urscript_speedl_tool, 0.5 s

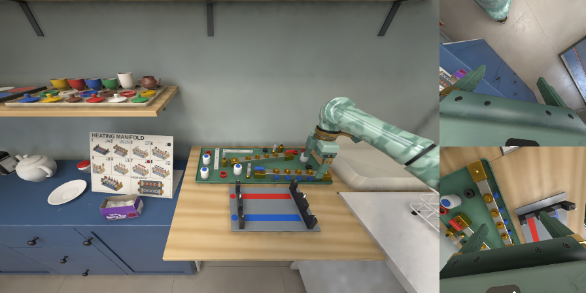R 355 387 423, 2 100 -2, -12 -2 -99, 110. L -477 308 11, -1 100 0, -80 0 -59, 110. Base. Head -6 36. Camera 1431, 0 58 81, 100 0 0

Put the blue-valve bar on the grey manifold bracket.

speedl(in_tool([0.000, 0.000, 0.000, 0.00, 0.00, 0.00]), a=5) # right
rq_move(0) # right
speedl(in_tool([0.000, 0.000, 0.000, 0.00, 0.00, 0.00]), a=5) # left
rq_move(0) # left
set_base([0.056, -0.047, 0.084])
set_head([0.00, 0.00])
